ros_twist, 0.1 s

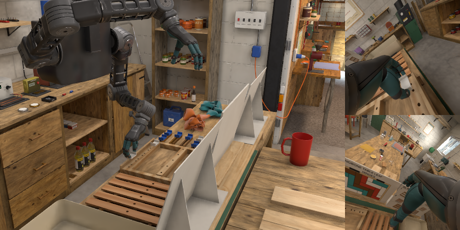R 592 9 590, 0 0 -100, 100 0 0, 96, tips 15 -12 123, 21 106 124, 4 106 125, -13 107 122. L 274 42 110, 2 -10 -99, -19 98 -10, 42, tips 15 -18 124, 24 -75 125, 6 -75 125, -10 -43 56. Base. Camera 1283 -1053 866, -54 76 -35, 81 58 2

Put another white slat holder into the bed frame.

right_twist: {linear: {x: 0.000, y: 0.000, z: 0.000}, angular: {x: 0.00, y: 0.00, z: 0.00}}
right_gripper: {position: 0.096}
right_thumb: {thumb_x: 0.000, thumb_y: 0.000, thumb_z: 0.000}
right_index: {index_x: 0.000, index_y: 0.000, index_z: 0.000}
right_middle: {middle_x: 0.000, middle_y: 0.000, middle_z: 0.000}
right_ring: {ring_x: 0.000, ring_y: 0.000, ring_z: 0.000}
left_twist: {linear: {x: -0.004, y: -0.021, z: -0.074}, angular: {x: 0.00, y: 0.00, z: 0.00}}
left_gripper: {position: 0.027}
left_thumb: {thumb_x: 0.000, thumb_y: 0.000, thumb_z: 0.000}
left_index: {index_x: 0.000, index_y: 0.000, index_z: 0.000}
left_middle: {middle_x: 0.000, middle_y: 0.000, middle_z: 0.000}
left_ring: {ring_x: 0.000, ring_y: 0.000, ring_z: 0.000}
cmd_vel: {linear: {x: 0.000, y: 0.000}, angular: {z: 0.00}}
